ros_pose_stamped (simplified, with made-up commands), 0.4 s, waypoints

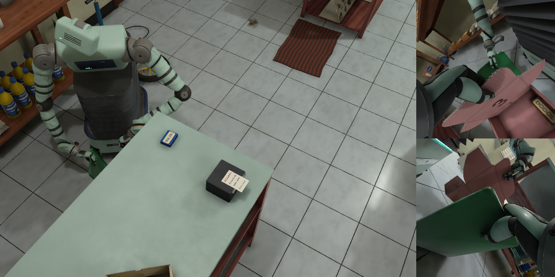R 381 -129 207, 37 39 -84, 25 83 50, 0, tips 5 35 103, 17 42 104, 1 47 106. L 390 83 365, -1 -1 -100, -14 99 -1, 0, tips 14 -32 105, 19 -43 106, 4 -43 103. Base. Camera 1714 363 2180, -59 8 -80, 12 99 2
right_pose: {position: {x: 0.3808, y: -0.1287, z: 0.2072}, orientation: {x: 0.169, y: 0.945, z: 0.235, w: 0.155}}
right_gripper: {position: 0.0000}
right_thumb: {thumb_x: 0.0053, thumb_y: 0.0351, thumb_z: 0.1027}
right_index: {index_x: 0.0174, index_y: 0.0417, index_z: 0.1039}
right_middle: {middle_x: 0.0007, middle_y: 0.0468, middle_z: 0.1056}
left_pose: {position: {x: 0.3896, y: 0.0833, z: 0.3655}, orientation: {x: 0.069, y: -0.998, z: 0.003, w: 0.003}}
left_gripper: {position: 0.0000}
left_thumb: {thumb_x: 0.0137, thumb_y: -0.0324, thumb_z: 0.1045}
left_index: {index_x: 0.0191, index_y: -0.0427, index_z: 0.1055}
left_middle: {middle_x: 0.0042, middle_y: -0.0435, middle_z: 0.1034}
base: {forward: 0.0000, left: 0.0000, turn_left: 0.000}

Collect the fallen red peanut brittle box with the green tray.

right_pose: {position: {x: 0.3804, y: -0.1347, z: 0.2120}, orientation: {x: 0.173, y: 0.939, z: 0.256, w: 0.150}}
right_thumb: {thumb_x: 0.0168, thumb_y: 0.0642, thumb_z: 0.0869}
right_index: {index_x: 0.0159, index_y: 0.0242, index_z: 0.0936}
right_middle: {middle_x: 0.0040, middle_y: 0.0334, middle_z: 0.0986}
left_pose: {position: {x: 0.3891, y: 0.0908, z: 0.3845}, orientation: {x: 0.065, y: -0.998, z: 0.003, w: 0.004}}
left_thumb: {thumb_x: 0.0163, thumb_y: -0.0499, thumb_z: 0.0971}
left_index: {index_x: 0.0168, index_y: -0.0318, index_z: 0.1007}
left_middle: {middle_x: 0.0037, middle_y: -0.0394, middle_z: 0.1013}
base: {forward: 0.0000, left: -0.0002, turn_left: 0.000}
